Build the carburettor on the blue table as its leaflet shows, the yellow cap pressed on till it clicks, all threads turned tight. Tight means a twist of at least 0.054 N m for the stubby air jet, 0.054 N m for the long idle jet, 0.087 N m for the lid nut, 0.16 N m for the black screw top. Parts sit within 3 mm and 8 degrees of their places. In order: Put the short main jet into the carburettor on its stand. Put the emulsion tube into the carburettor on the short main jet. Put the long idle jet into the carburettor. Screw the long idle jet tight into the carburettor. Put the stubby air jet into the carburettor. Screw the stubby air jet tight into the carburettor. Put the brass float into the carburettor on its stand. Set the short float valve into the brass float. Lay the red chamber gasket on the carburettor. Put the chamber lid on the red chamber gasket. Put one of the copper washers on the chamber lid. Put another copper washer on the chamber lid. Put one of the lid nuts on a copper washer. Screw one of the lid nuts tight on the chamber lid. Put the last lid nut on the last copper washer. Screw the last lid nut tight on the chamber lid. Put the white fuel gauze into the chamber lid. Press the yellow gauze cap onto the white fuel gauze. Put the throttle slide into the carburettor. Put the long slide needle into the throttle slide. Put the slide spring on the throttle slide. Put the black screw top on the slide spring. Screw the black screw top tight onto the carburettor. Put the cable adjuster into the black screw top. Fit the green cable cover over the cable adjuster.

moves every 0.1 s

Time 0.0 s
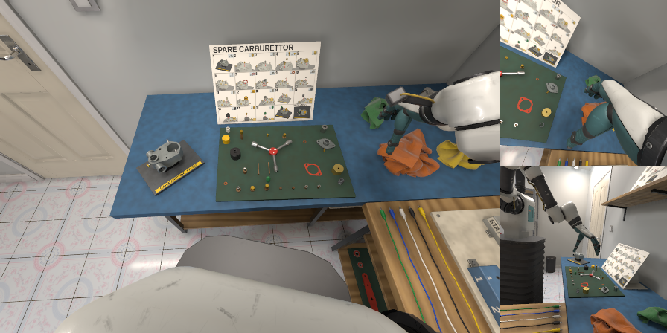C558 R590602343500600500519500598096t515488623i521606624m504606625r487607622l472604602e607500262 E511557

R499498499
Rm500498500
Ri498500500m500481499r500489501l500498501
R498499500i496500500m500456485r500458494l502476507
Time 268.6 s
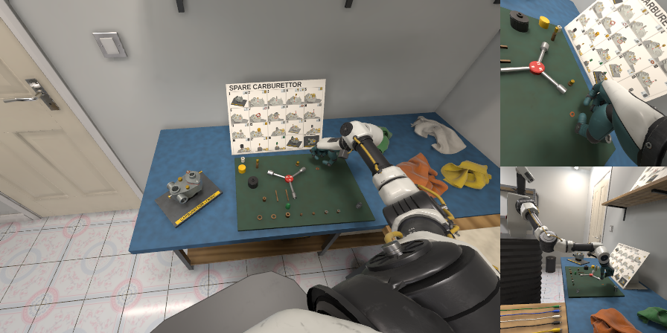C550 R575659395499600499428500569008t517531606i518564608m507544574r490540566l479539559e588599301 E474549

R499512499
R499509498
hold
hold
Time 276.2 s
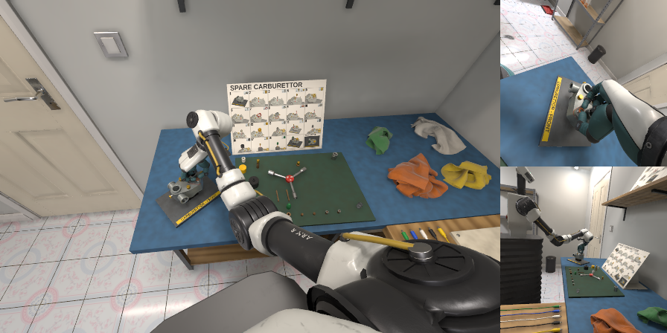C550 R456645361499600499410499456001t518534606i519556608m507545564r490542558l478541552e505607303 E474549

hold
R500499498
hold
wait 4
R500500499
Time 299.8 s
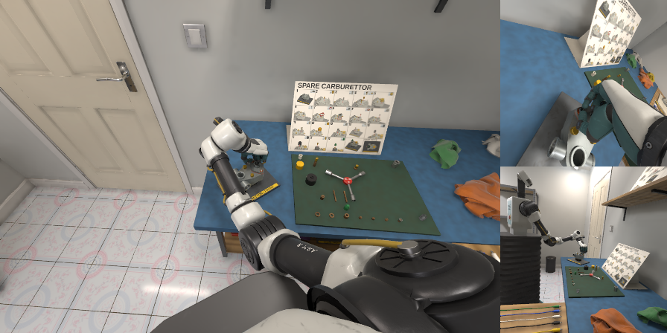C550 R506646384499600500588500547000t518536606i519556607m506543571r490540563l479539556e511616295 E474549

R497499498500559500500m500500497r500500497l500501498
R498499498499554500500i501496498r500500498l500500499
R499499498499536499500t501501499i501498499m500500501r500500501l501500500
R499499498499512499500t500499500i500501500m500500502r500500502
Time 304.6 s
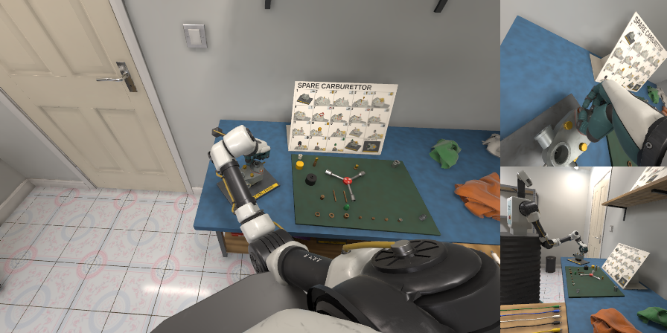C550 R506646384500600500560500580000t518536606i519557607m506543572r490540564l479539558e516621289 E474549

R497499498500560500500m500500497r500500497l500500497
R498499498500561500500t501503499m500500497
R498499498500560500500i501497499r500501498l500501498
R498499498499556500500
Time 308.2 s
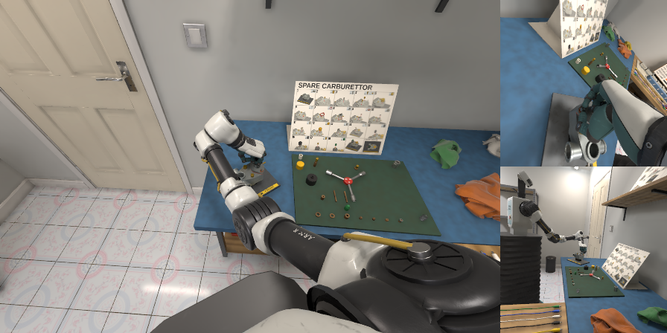C550 R505646383499600500596501528003t517533606i519560608m506543571r491540562l479539557e508610301 E474549

R501498500501441499500t500504501i500495500m500500504r500500504l500500503
R500499501500439499500t500504501i500495500
R500498501501447500500i500495500
R500498500501469500500t500498500i500499499
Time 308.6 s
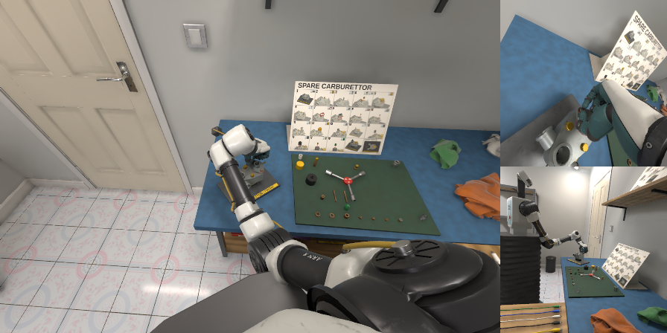C550 R506646384500600500546500589000t517536607i518557609m506543574r491540566l479539559e517622289 E474549

R500499499500499500500t501502498i501496498m500501499r500500499l500500499
R499500498499531500500i501496497m500500497r500500497l500501498
R498500498500551500500t501504498l501500497
R497500497500560500500m500500497r500500497l501500497
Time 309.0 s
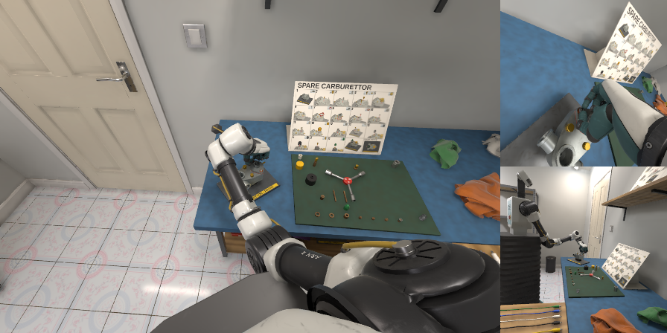C550 R506646384500600500569500572000t517536606i519556608m506543572r491540564l479539558e513619292 E474549

R497499497500561500500i501496498m500500497r499500497l500500498
R498499498500559500500t501504498i501495498m500500497l500501498
R498499498499555500500i501496498r500500499
R499499498499536500500t500501500i500498500m500500501r501500501l501500500
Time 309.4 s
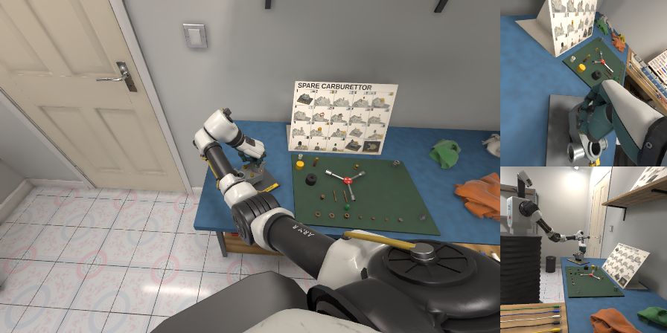C550 R505646384500600501600500500000t517536605i519557607m506543569r490540561l479540555e506604307 E474549

R500499498499512500500t500499500i499501500m500500502l500499501
R500499499500482500500t500497500i499503500
R501499499500459500500
R501499499500446500500t500499500i500503500
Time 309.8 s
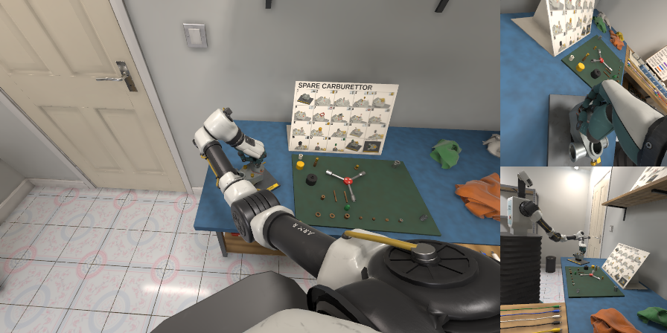C550 R505647383499600500599501515002t517534605i518559608m506543570r491540562l478539556e507607304 E474549

R501498499501443500500t500500501i500499500m500500504r499500503l500500503
R501498500501440499500t500504501i500495500r499500504l500500504
R501499501501438499500i500495500
R500498501501453499500t500504500i500501500
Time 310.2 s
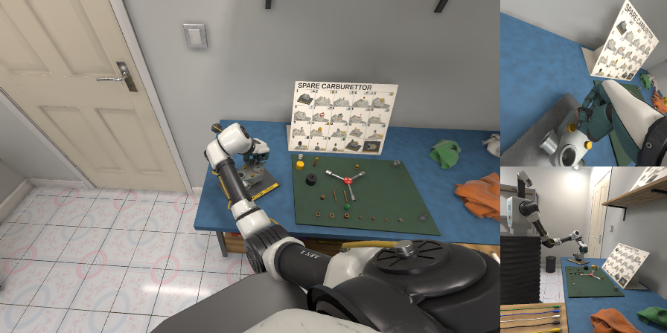C550 R506646384500600500556500583000t517536607i518557608m506543574r490540566l478539559e515620290 E474549

R500499500501477500500t500499499i500499499
R499500499500509501500t501502498i501496498m500500499r500500499l501500499
R499500498500538501500m500500497r500500497l501500497
R498499498500555500500
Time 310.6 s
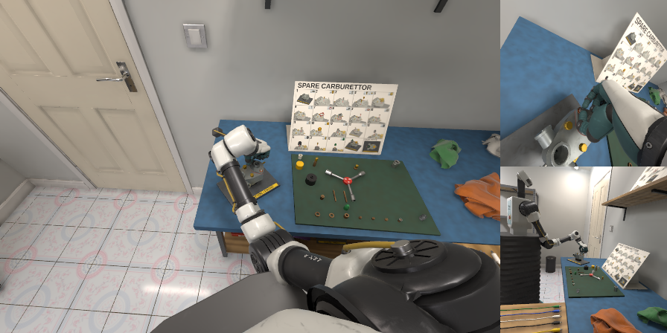C550 R506646384499600500558500581000t517536606i519557607m506543573r490540565l479539559e515620290 E474549

R497499497499560500500t501503499m500500497r500500497l500500497
R497499497499560500500t501504499i501496498m500500497r500500497
R497499498500559500500t501505498i501495497m500500497l500501498
R498499498500550499500t500503499i500496499m500500499r500500499l500500499
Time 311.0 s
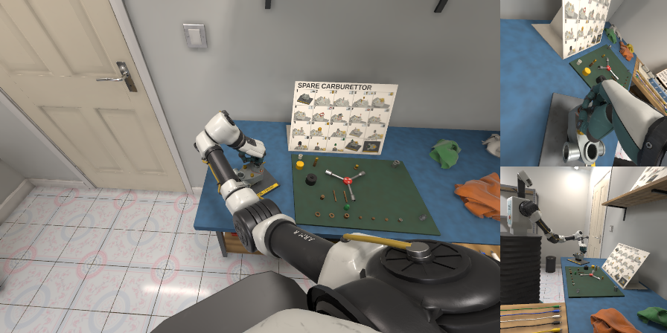C550 R505646384499600501599501512000t517536606i519557608m507543569r490540561l479539556e506607305 E474549

R499499498499529499500t501500500i500499500m500500501r500500501l500500501
R500499498499503500500t500498500i500501500m500500502r500500502
R500499499500475501500t500497500i500503500
R501499499500455500500
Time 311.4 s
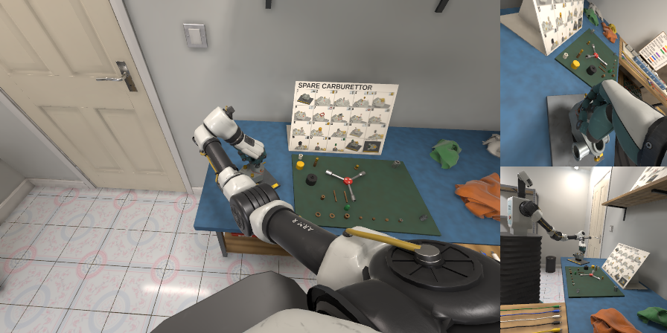C550 R505646383499600501600501501001t517535606i519558608m507543570r490540563l478539557e506604307 E474549

R501499499500444499500t500499500
R501498499501441499500t500504501i500495500m500500504r500500503l501500503
R501498500501439500500i500495500
R501498501501441500500i500499500
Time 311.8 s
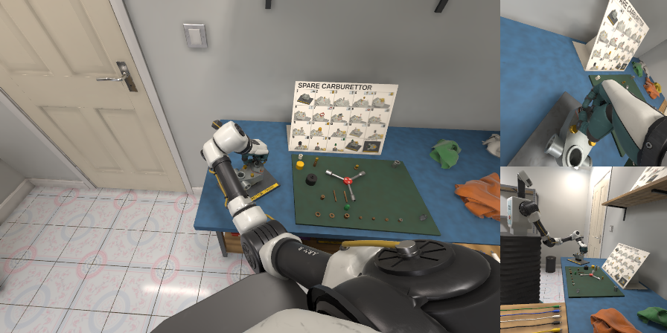C550 R506646384499600500568500573000t517536606i518558609m507543574r490540565l479539559e513619292 E474549

R500499500501460499500t500499500i500498499
R499499499501485500500t501502498i501496498m500500499r500501499l500500499
R499500499500518500500m500500497r500500498l500500498
R499500498499545501500t500503498r500500497l500500497
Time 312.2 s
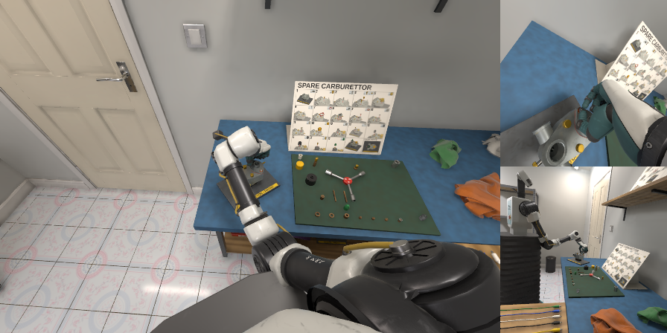C550 R506646384500600501547500588000t518536606i519556608m507543573r490540565l479539559e516622289 E474549

R497500497499559500500m500500497r500500497
R497500497500561500500t500504498i500496498m500500497l500501498
R498500497500560500500t501504498i501495498m500500497r500501498l500501498
R498499497499558500500t501505498r500500498
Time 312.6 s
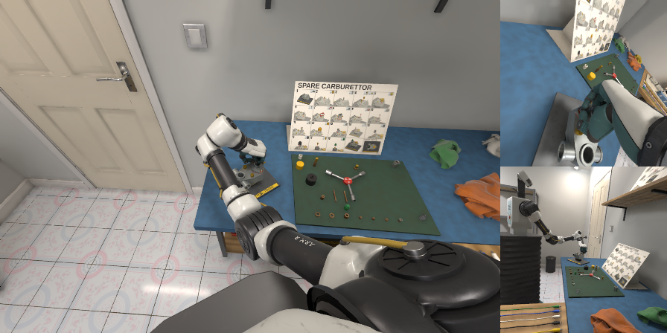C550 R505646384499600501596500526000t517536605i519557608m507543569r490540562l478540556e508610301 E474549

R498499497499545499500t501502499i501497499r500500499
R499499498499523499500t499500500i499500500m500500502r500500501l500499501
Rt500497500i499503500m500500502
hold
